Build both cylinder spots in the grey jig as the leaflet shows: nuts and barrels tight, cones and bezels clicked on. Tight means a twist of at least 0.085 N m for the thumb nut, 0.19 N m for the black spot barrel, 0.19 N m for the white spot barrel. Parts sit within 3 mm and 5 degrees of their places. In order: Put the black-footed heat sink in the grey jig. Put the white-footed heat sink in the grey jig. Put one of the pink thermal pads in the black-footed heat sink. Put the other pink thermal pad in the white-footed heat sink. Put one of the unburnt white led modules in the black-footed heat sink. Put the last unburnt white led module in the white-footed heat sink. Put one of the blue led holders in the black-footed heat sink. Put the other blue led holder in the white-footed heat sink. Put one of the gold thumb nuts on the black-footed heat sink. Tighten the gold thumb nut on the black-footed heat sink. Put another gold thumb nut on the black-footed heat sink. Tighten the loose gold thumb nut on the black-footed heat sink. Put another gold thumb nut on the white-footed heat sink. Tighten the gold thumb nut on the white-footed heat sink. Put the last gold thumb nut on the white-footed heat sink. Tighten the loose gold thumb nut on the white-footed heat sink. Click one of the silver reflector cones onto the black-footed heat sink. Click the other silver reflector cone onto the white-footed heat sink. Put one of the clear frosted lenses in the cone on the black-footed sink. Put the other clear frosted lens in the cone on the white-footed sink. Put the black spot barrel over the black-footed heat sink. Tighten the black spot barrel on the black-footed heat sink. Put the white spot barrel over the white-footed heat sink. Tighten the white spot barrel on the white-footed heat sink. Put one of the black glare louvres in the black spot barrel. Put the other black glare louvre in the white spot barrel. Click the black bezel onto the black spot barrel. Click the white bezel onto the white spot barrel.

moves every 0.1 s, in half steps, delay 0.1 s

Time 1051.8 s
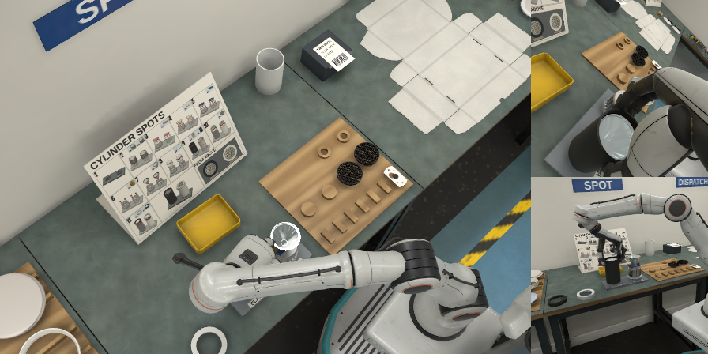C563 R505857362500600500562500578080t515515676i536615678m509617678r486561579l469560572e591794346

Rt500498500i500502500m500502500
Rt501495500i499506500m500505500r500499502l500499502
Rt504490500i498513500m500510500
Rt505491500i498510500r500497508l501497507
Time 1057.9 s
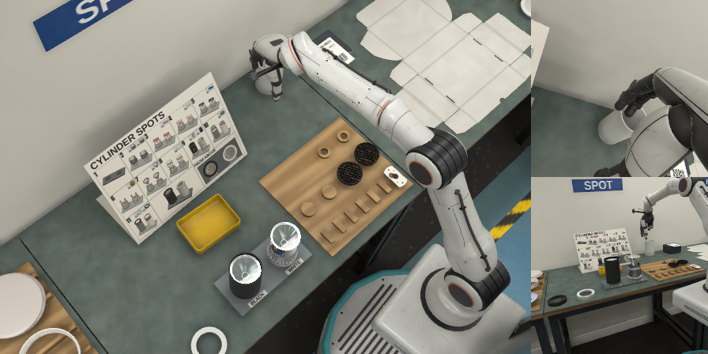C563 R519846503501600499460502592102t521505676i534628678m509628678r486558594l470555585e603772397

R511512591501480503500
R508512577503484504500
R507510561503488504500
R506504545503490504500
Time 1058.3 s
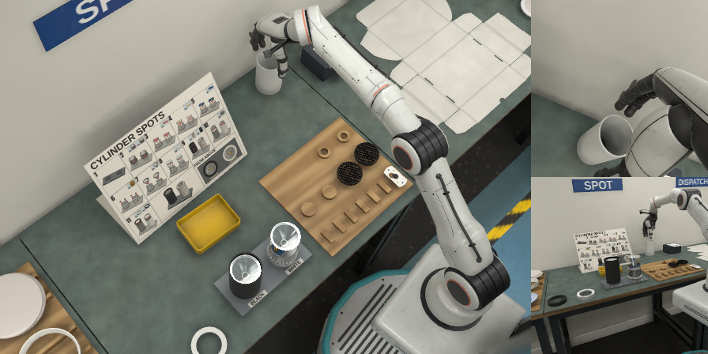C563 R521850523501600498447502585102t521505676i534628678m509628678r486558594l470555585e600787413

R502502529501494503500
R500500513502498501500m499502500
Rm499508499
R501502503498500499500m498512498
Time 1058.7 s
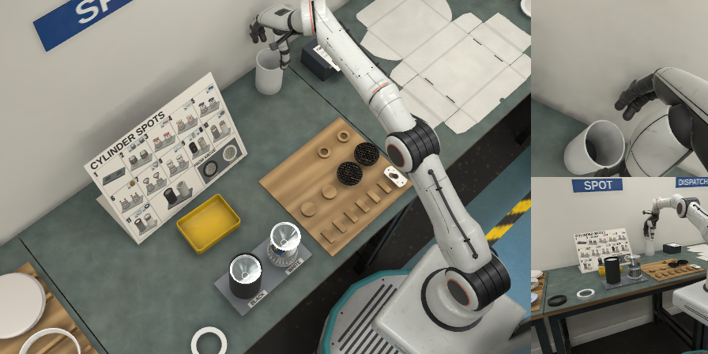C563 R521850530499600500442499581098t521505676i534628678m510619679r486558594l470555585e600796418

Rm498514498
Rm498516498
Rm498518498
Rm497520498
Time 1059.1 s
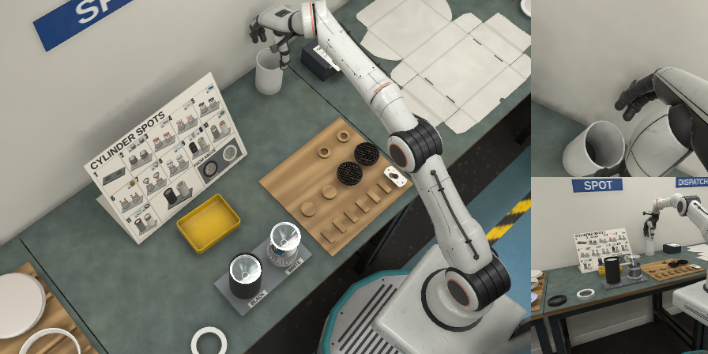C563 R521851530498600502442497581098t521505676i534628678m510618678r486558594l470555585e601794417

Rm497521497
Rm497522497
R502496505m497523496
Rm497523496
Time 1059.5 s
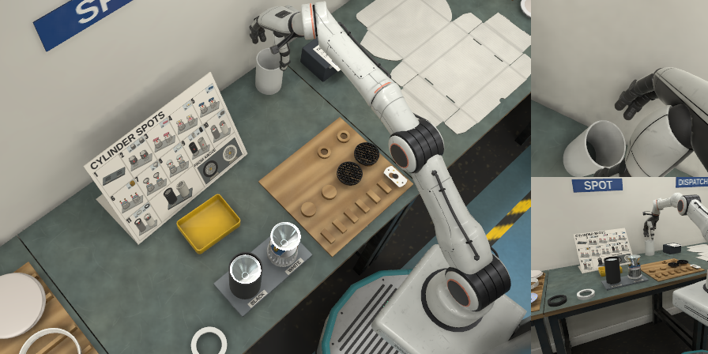C563 R521851529498600502442497581099t521505676i534628678m509622679r486558594l470555585e601793417

Rm497524496
R501496507m497525495
R501504512492502494500m497525495
R502516514488502492500m497525495
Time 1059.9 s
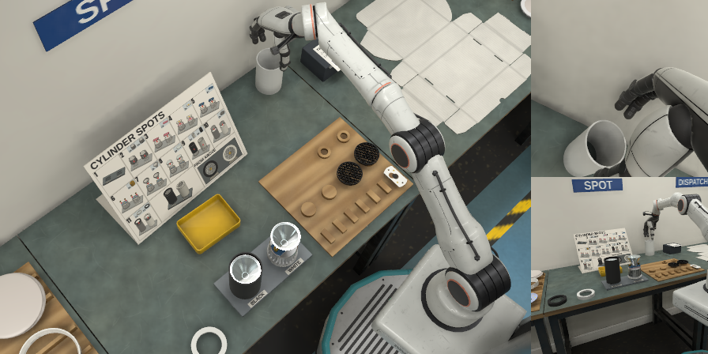C563 R521851529498600503442497581100t521505676i534628678m509624679r486558594l470555585e601792417

R505536513489500490500m497528494
R508560511m497533494
R511576510491498487500m497536493
R511586510m497536493
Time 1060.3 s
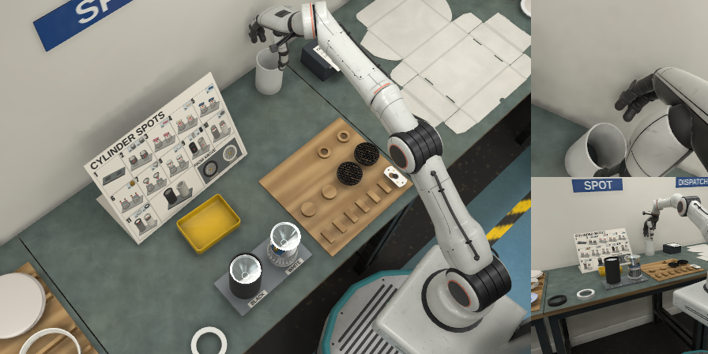C563 R520851529496600502444496583098t521505676i534628678m509619679r486558594l470555585e601794417

R512594512
R514598513t500504500i500498500m499510498
Rt500510500i500492500m500494499
R517598515t500513500i500488500
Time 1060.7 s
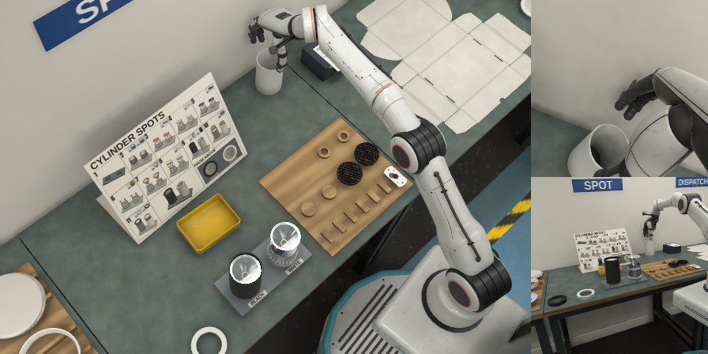C563 R519851529493600502446494584097t521505676i534628678m508620679r486558594l470555585e601792416

Rt500512500i500488500m500497500
Rt501500500i500501500
Rt501509500i500501500m501495499r500500499l500500499
Rt501511500i499500500r500500496l500501497
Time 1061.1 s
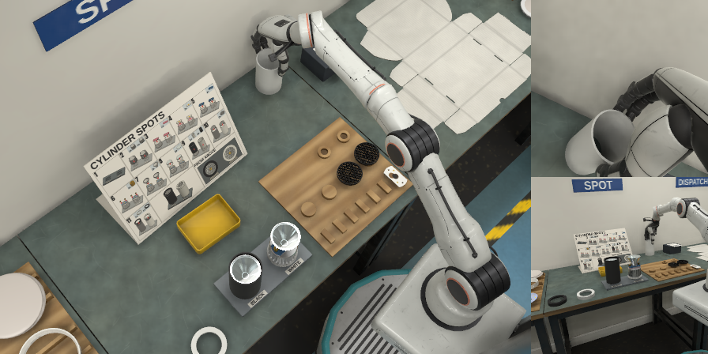C563 R522863532500600501444499583080t521512676i534616678m508609679r486558594l470555585e600797419

Rt499513500i500497500m500496499l501500496
Rt499513500i500497500r500500496l501501496
Rt499513499m500494498r500501496l500501497
hold
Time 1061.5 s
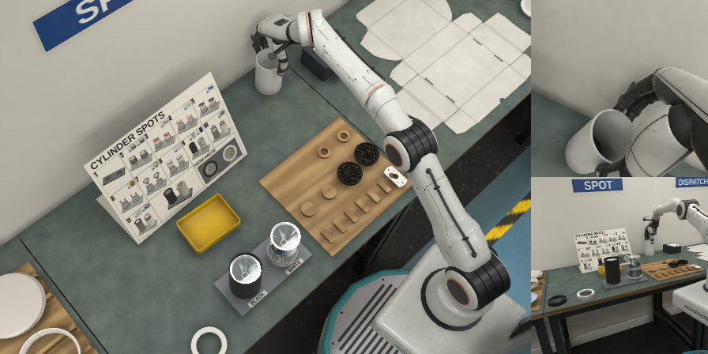C563 R522863532500600500444500583078t522513677i534616678m508609679r486557589l470556581e599799420

R499504493t499514499i500498499m501492497r499501497l500501498
R499492493t499515499
R499476493t499517499i500497500r500501498l501500498
R498452495t499518499m501491497r500501498
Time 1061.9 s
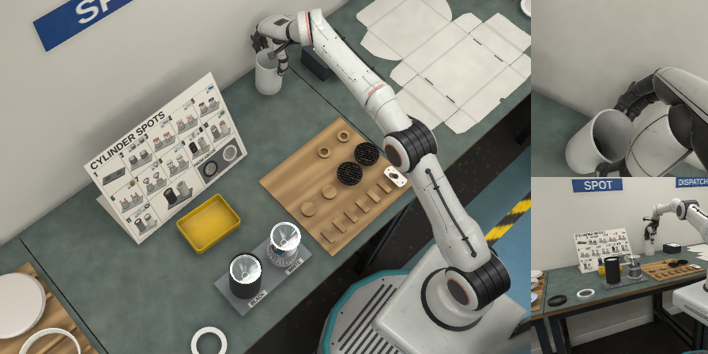C563 R522863532501600499444501583077t522514677i534614677m508609679r486559586l469558578e599800420

R498432495
R500432482500492500500t499520498i499497500m501491497r500501498l500501499
R499442464500486500500t499522498i499497500l500501498
R502446453498482499500i499495500m500488497
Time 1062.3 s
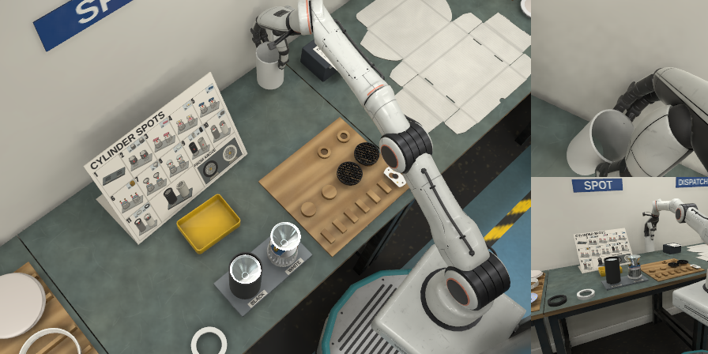C563 R521853530501600497442503581077t521514677i534614678m509610678r486559584l470558576e599801421

R505452438498478499500t500521498i499494499m500486496r499500499
R505454423498474499500
R504452407497470501500t501523498i499493499m500485496r500501498l500501499
R505454403497470501500
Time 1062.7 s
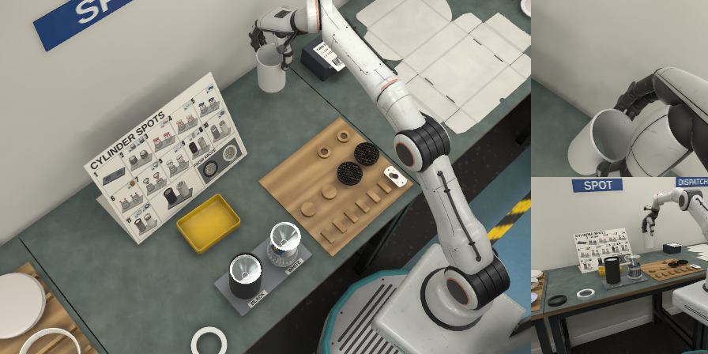C563 R522842518502600498429503571076t521515676i534615678m509611678r485560582l469558575e603784412

R505452403497468501500t501525497i499492499m500484496r500501498l500501498
R504452401497468501500
R504454401496468500500
R504454401496468500500
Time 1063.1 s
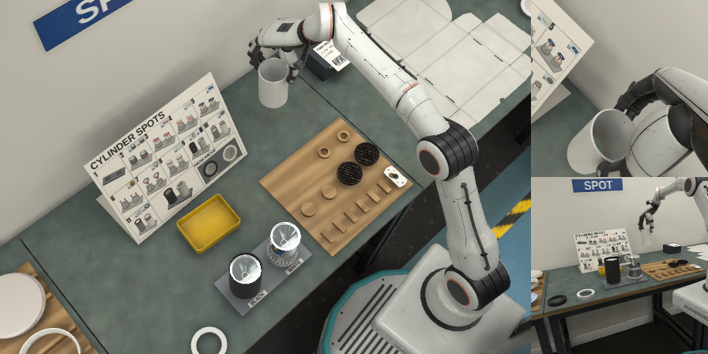C563 R522833497501600499415502552076t521515676i534614678m509611678r486561580l469560573e610769399

R504454402496466500500
R504454401496466500500
R506454401496468500500
R506454401496468500500
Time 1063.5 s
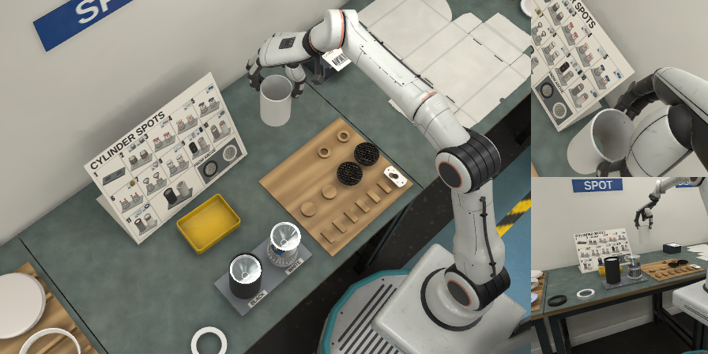C563 R523823475501600499404501529076t521515676i534614677m509611678r486561580l469560573e616760388

R504454401496468500500
R504456401496468500500
R504456401496466500500
R504454401496466498500
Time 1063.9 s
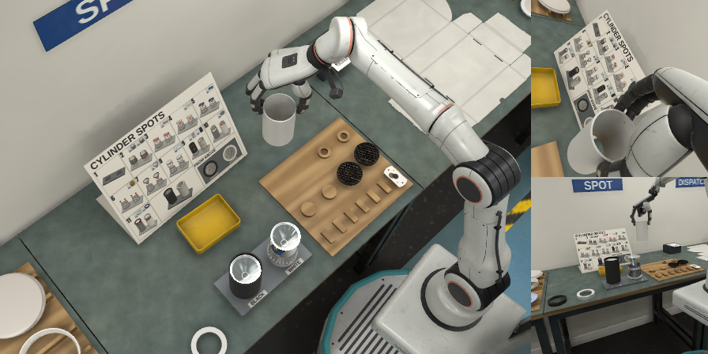C563 R524814454500600499400500505076t521515676i534614677m509611678r486561580l469560572e622754377

R504454402496468498500
R504456401494468499500
R506456401494468499500
R506456401496468500500
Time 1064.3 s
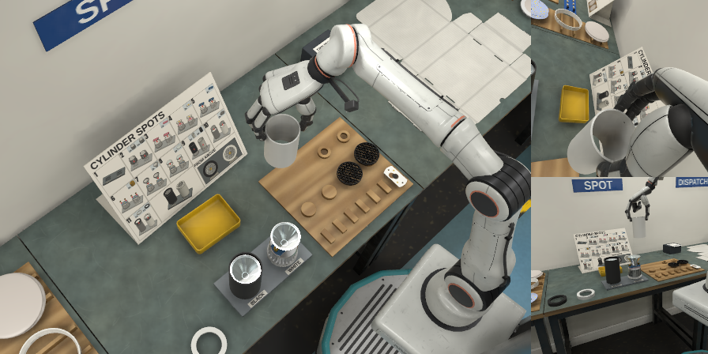C563 R525805432500600498402500480076t521515676i534614677m509611678r486561580l469560572e625752370

R504454401496468500500
R505456403496468498500
R506458406496468498500
R505458409496470500500
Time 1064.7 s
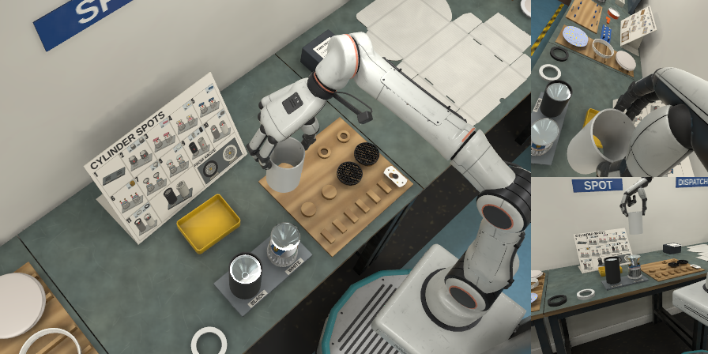C563 R526796411500600498410499456076t521515676i534614677m509611678r486561580l469560572e629750363

R505462418496474500500
R504468434496478498500
R503476451496482498500
R503484466496488498500
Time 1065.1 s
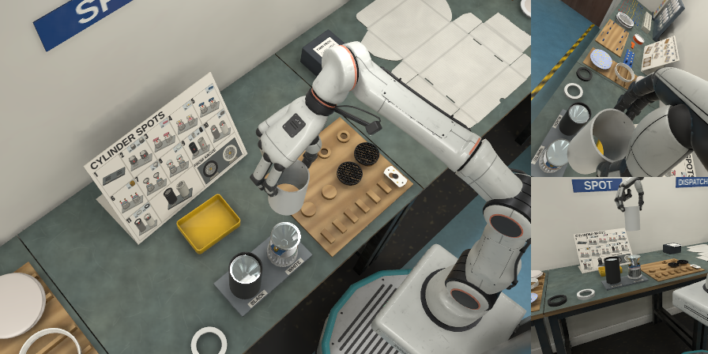C563 R527788393500600498421499439076t521515676i534614677m509611678r486561580l469560572e630749360

R502490481496494498500
R502494492
hold
hold
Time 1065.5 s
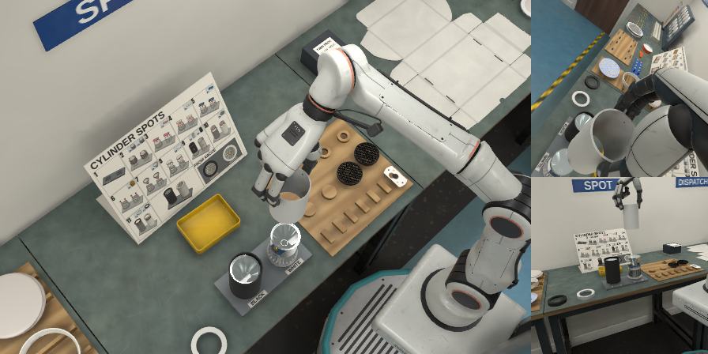C563 R527786388501600497424499435076t521515676i534614677m509611678r486561580l469560572e630749360

hold
hold
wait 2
R504500500
R504510500e503514499
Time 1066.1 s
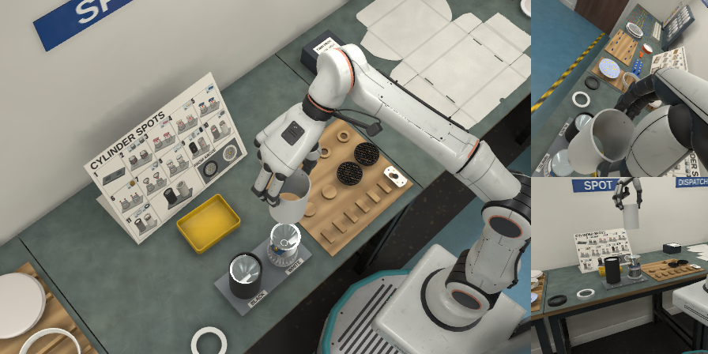C563 R527786388501600496424498435076t521515676i534614677m509611678r486561580l469560572e630749360

R503526499e500530500
R502538501e500540500
R502548501e503540499
R502548501e503540499
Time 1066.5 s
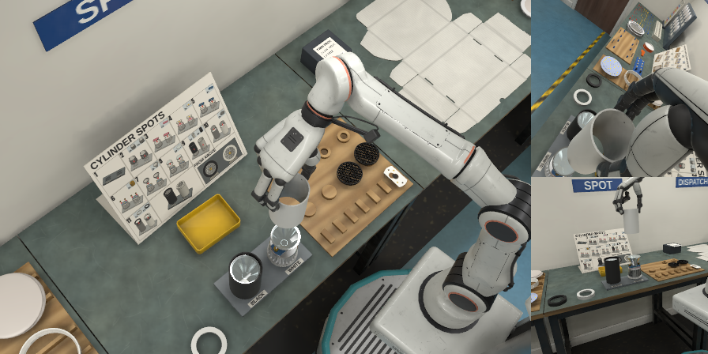C563 R527794388501600496424498435076t521515676i534614677m509611678r486561580l469560572e630755360

R503540499e501540498
R503536499e500540500
R503534499e500540500
R502536501e500540500
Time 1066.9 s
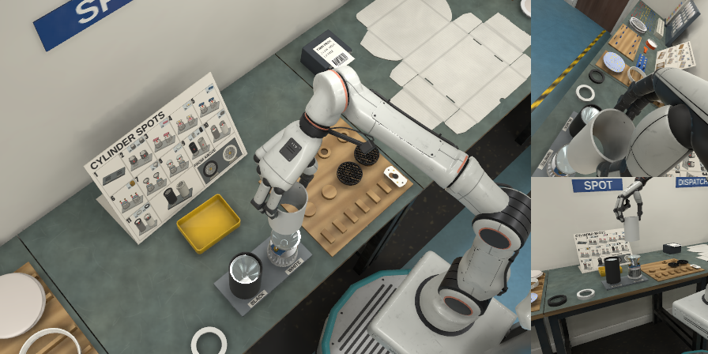C563 R527803388501600496424498435076t521515676i534614677m509611678r486561580l469560572e630763360

R502536501e500540500
R502536501e500540500
R503536499e500540500
R503532499e500540500
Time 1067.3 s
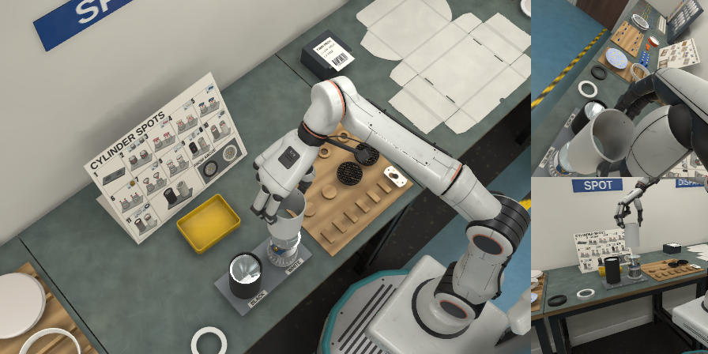C563 R527812388501600496424498435076t521515676i534614677m509611678r486561580l469560572e630772360

R503520499t502525497i499493500r500501499e499538502
R502508501e499522502
Re500506500
hold
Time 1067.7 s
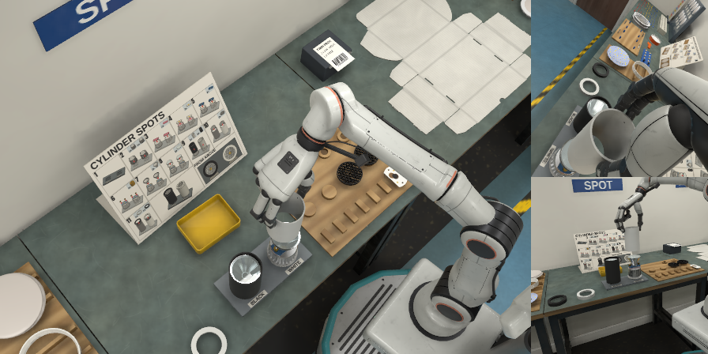C563 R526816388501600496424498435076t522515676i534615678m509611678r486561579l469560572e630780360

hold
hold
R511504492503500504500
R519512482506500507500
R524520476507500508500
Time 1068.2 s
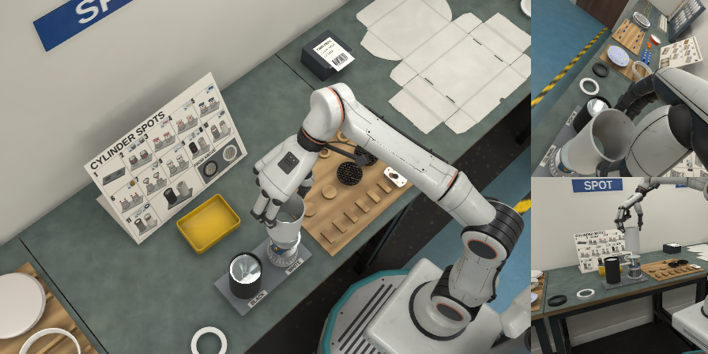C563 R527817388500600497424498435076t522515676i534615678m509611678r486561579l469560572e631779359

R524526478507500508500
R517526483507500508500
R511522490506500505500
R507518494
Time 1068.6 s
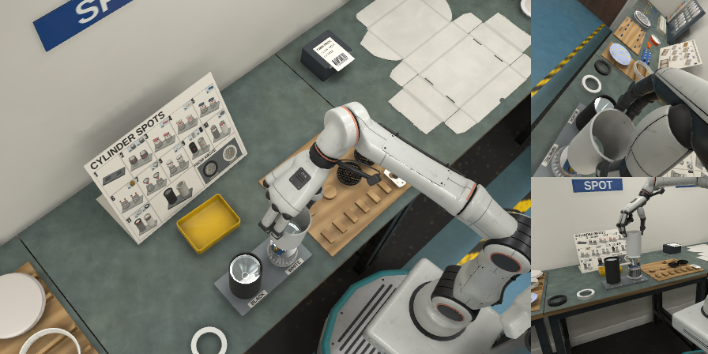C563 R531823384495600502424497435076t522515676i534615678m509611678r486561579l469560572e641778352

R503512499
R501506503
R499500506
R497498505
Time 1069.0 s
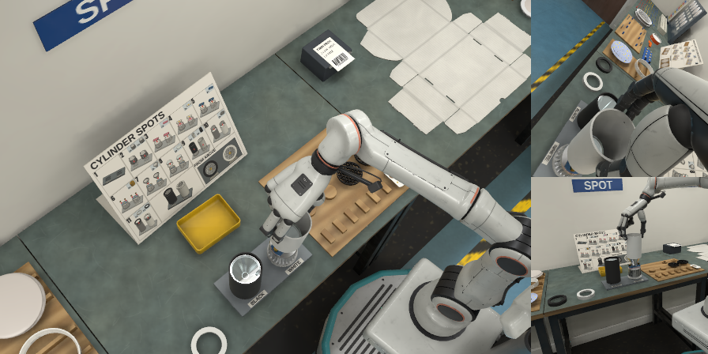C563 R531826383494600504424498435076t522515676i534615678m509611678r486561579l469560572e643778351

R497498505
R494500508496500498500t500525497i500492500
R491502514492500494500
R491502514491500491500
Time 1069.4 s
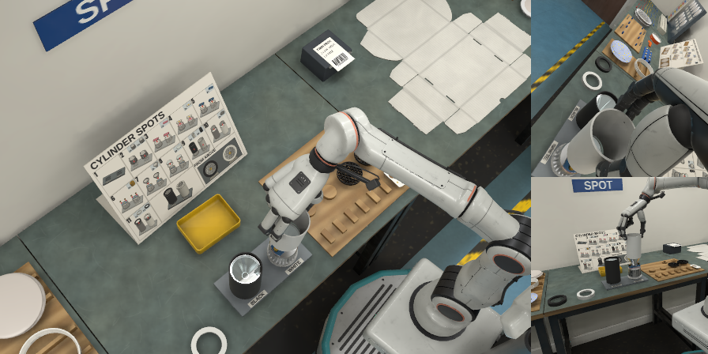C563 R530826384494600503424497435076t522515676i534615678m509611678r486561579l469560572e641778353

R492504512491500491500
R497504505494500495500
R502506501
hold
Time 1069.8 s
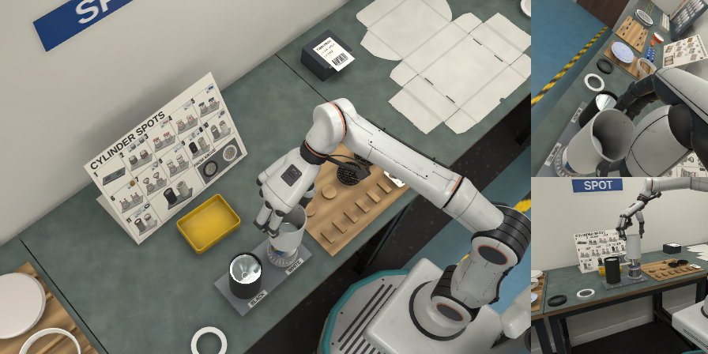C563 R528827386500600496424497435076t521515676i534615678m509611678r486561579l469560572e634779357

hold
R503498499
hold
hold
hold
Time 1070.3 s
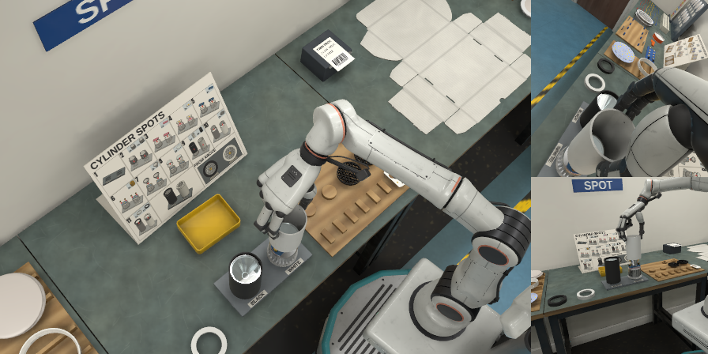C563 R529828386500600496424497435076t521515676i534615678m509611678r486561579l469560572e635779357

R503508499500490500500
R501520498500478500500
R499532497500472500500
R499536497500468500500
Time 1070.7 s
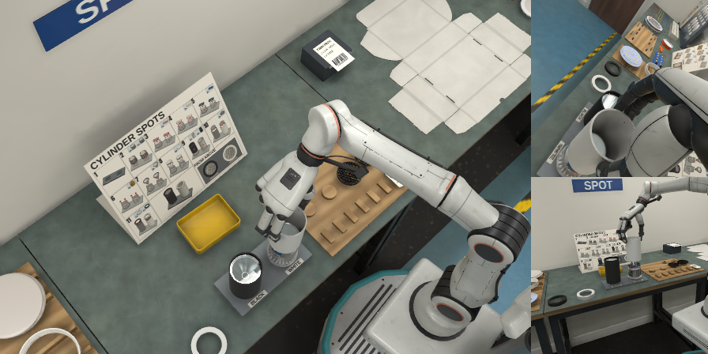C563 R529831386500600496432497427076t521515676i534615678m509611678r486561579l469560572e633779358

R501540498500466500500
R501540498500466500500
R501540498498466499500
R501538498499466497500
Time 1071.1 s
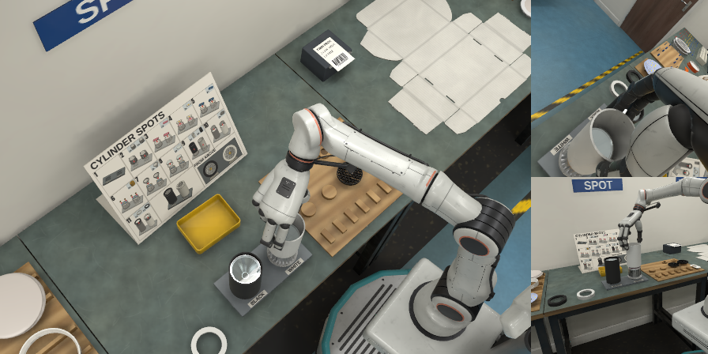C563 R528841385500600497453497412076t521515676i534615678m509611678r486561579l469560572e626780362

R501538498501466498500
R501538498500468500500
R501534498498472499500
R500528500499476497500
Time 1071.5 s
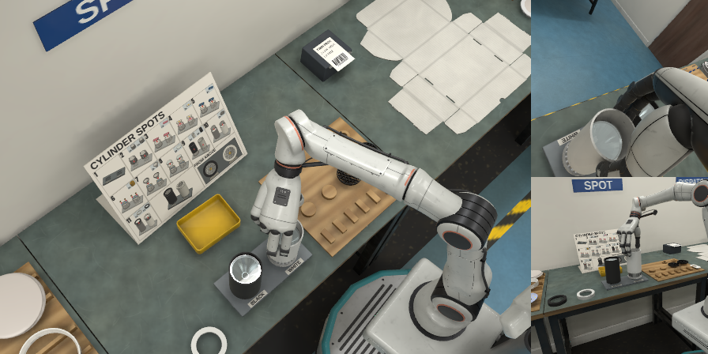C563 R528850385501600497476498403076t521515676i534615678m509611678r486561579l469560572e619782366

R502520501501480498500
R503514499500486500500
R503504499500494500500
hold
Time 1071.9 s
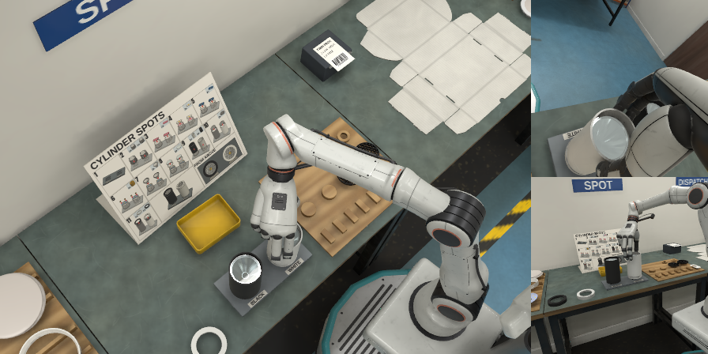C563 R528854385502600497489498401076t521515676i534615678m509611678r486561579l469560572e614784368

hold
R502498501500536500500
R503498504503570499500
R505498504502564501500
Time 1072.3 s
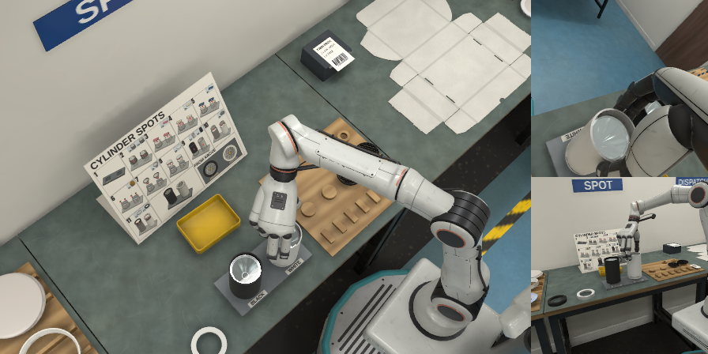C563 R528854385503600497471498404076t521515676i534615678m509611678r486561579l469560572e616783367

R505498503501544503500
R505498503501534503500
R504498502500530504500
R503498504500530504500
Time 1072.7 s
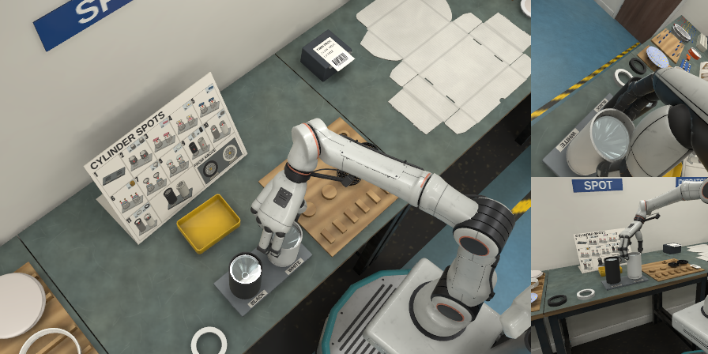C563 R528854386502600496442498419076t521515676i534614678m509611678r486561579l469560572e626780362

R504498502501534503500
R504498500502548501500
R505498503503568499500
R505496503502564501500
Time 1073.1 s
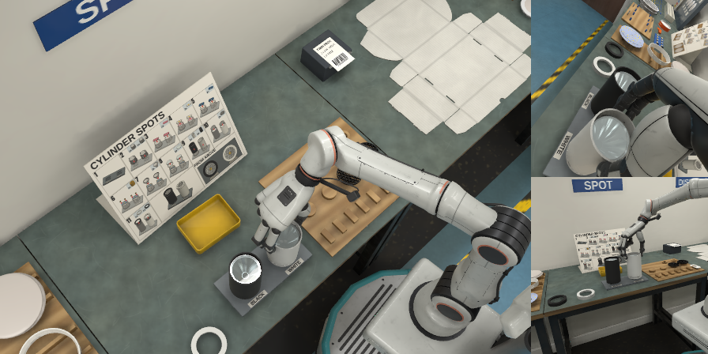C563 R528854386501600496419498442076t521516676i534614678m509611678r486561579l469560572e635779357

R506496501501546503500
R506498501501534503500
R506498501504530502500
R504498500504530502500
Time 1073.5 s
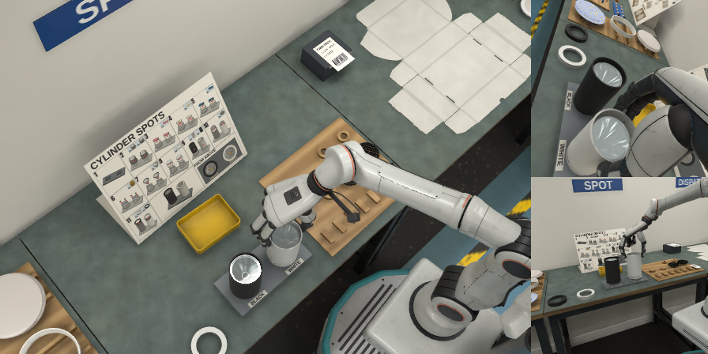C563 R529854387499600495404498473076t521516676i534614678m509611678r486561579l469560572e645778349

R504496500502530501500
R504496500502530501500
R504498502502530501500
R504496500502530501500
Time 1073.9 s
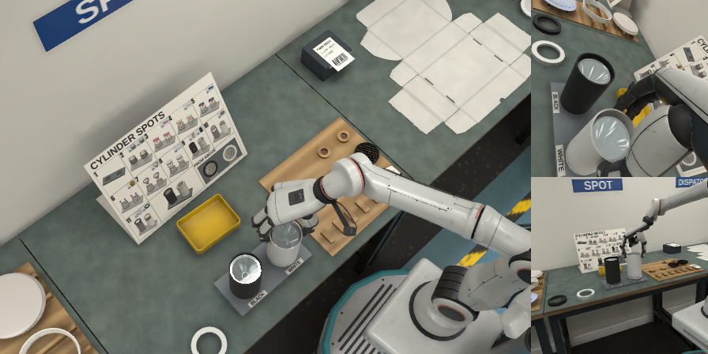C563 R529854387498600496400498496076t521516676i534614678m509611678r486561579l469560572e652779346

R504498500500530500500
R503498499500530500500
R503498499502530501500
R503498499503530499500
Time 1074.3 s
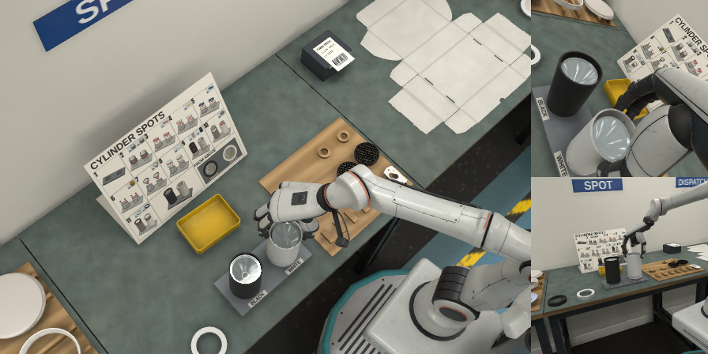C563 R530855387497600496402498519076t520516676i534614678m509611678r486561579l469560572e657780344

R504498500501530498500t503525497i498492499
R504498500500530500500
R504498500500530500500
R503498499501528498500
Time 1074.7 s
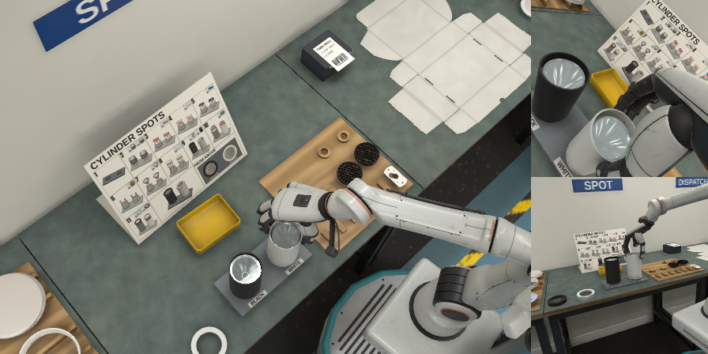C563 R530855387496600497409498542076t521515676i534615678m509611678r486561579l469560572e661781344

R503498499501528498500
R504498497501538498500
R504498497499548497500
R504498497499554497500
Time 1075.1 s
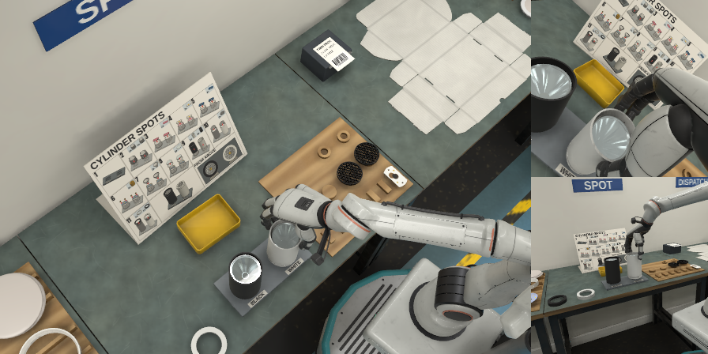C563 R531855387496600498424498565076t522516676i534615678m509611678r486561579l469560572e662781346

R503498499499550497500
R503498499501540498500
R502498496501532498500
R502498496501530498500
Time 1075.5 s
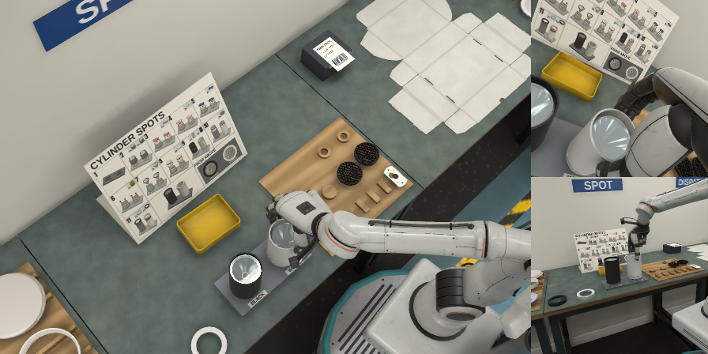C563 R531855387495600499451498587076t522516676i534615678m509611678r486561579l469560572e658780350

R503498499499530497500t500525497
R503498499499530497500
R503498499501530498500
R502498496501530498500
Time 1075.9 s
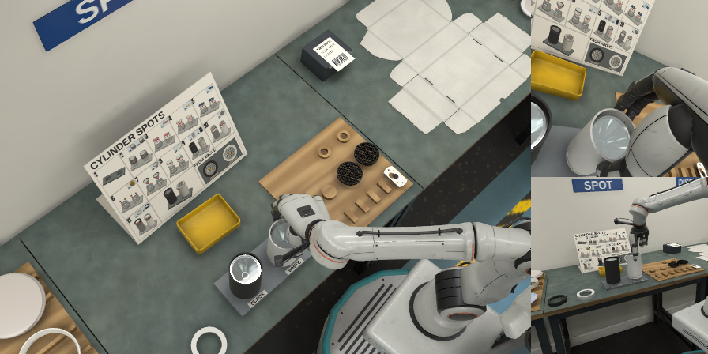C563 R531855387495600501472498596076t521516676i534615678m509611678r486561579l469560572e652779351

R501498498499530497500
R501498498498530499500
R503498499498530499500
R503498499499530497500
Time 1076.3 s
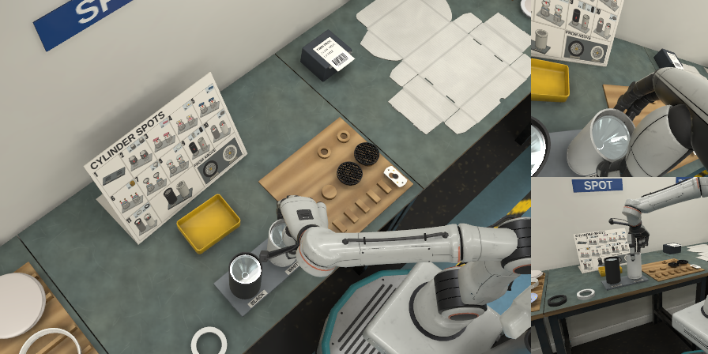C563 R531855386495600502495498600076t521516676i534615678m509611678r486561579l469560572e645778352

R501498498499524497500
hold
R503498499500502500500
hold
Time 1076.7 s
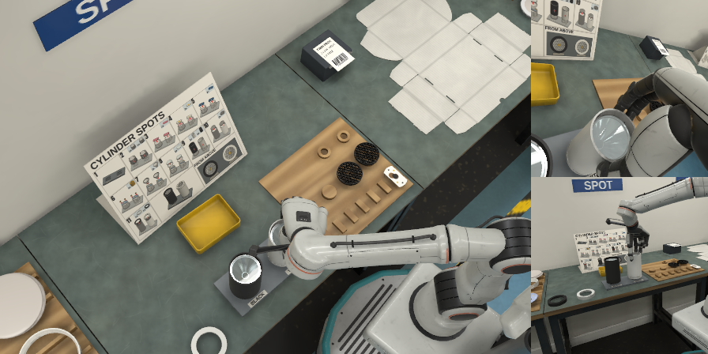C563 R531855386496600502508498600076t521516676i534615678m509611678r486561579l469560572e639778352

hold
R502498501498514499500
R501498498498526499500
R501498498500530500500
